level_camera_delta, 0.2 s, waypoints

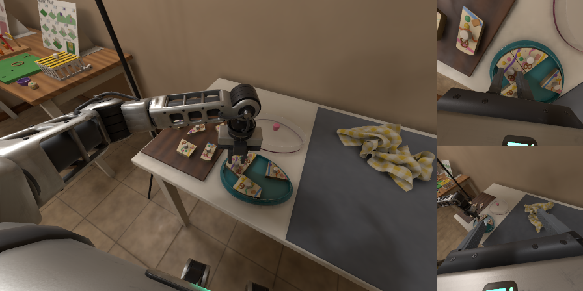R 471 91 78, -25 44 86, 96 0 27, 110. L 55 423 308, 0 100 1, 100 0 -5, 27. Base. Head 17 49. Camera 476, 0 76 65, 100 0 0

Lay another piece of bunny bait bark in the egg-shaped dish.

R500500500 L477468510503490500529 B500500500 E500500
